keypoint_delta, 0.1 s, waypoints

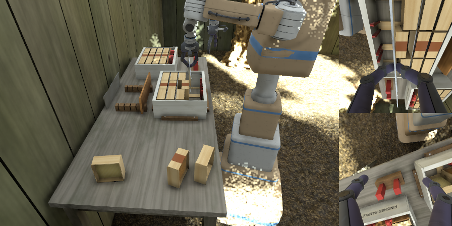R 257 493 1392, 0 100 0, -47 0 -88, 111, tips 0 -64 146, 0 64 146. L 90 486 1122, 1 97 25, -100 0 4, 0, tips 0 7 145, 0 -7 146. Base. Camera 728, -2 58 81, 100 4 0

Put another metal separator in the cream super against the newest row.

R499499498497499499504501506t500500500i500500500 L503499514504499505503499504t500486492i500521488 B500500500
